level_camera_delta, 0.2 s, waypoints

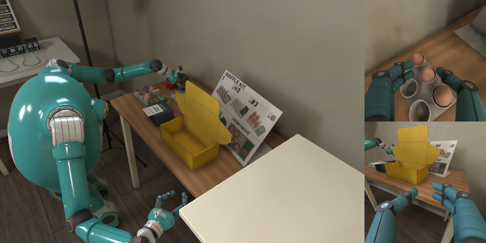R -20 805 576, 47 12 87, 88 -9 -46, 28, tips 0 -23 145, 12 22 147, -12 22 147. L 30 821 1376, 76 63 15, 2 21 -98, 45, tips 0 31 146, 12 -30 147, -12 -30 147. Base. Camera 916, 0 62 78, 100 0 0

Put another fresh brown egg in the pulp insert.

R500500500500500500501t500500500i500500500m500500500 L508504502500500499501t500500500i500501500m500500500 B500500500
